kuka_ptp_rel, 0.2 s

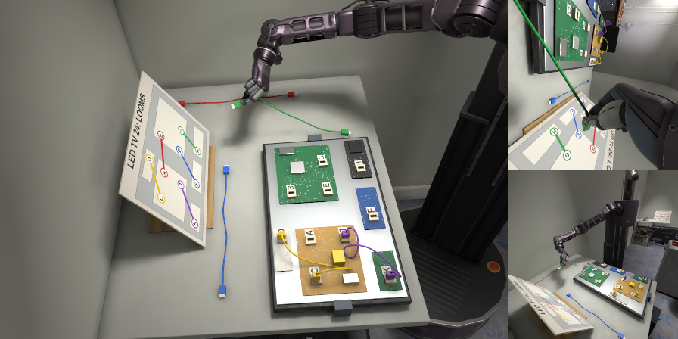R joints -33 54 52 54 -60 66 29, 272 -657 182, 65 -46 -61, 58 82 0, 0, tips 14 36 105, 15 46 106, 4 47 106, -8 35 47, -18 35 43. Torso joints 807. Base. Camera 1019 -71 1040, -50 -38 -78, -55 83 -6

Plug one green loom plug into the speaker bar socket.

PTP_REL {A1 0.19, A2 -0.12, A3 -0.10, A4 -0.23, A5 -0.05, A6 0.08, A7 -0.28}
SET_torso({t1 17.8})
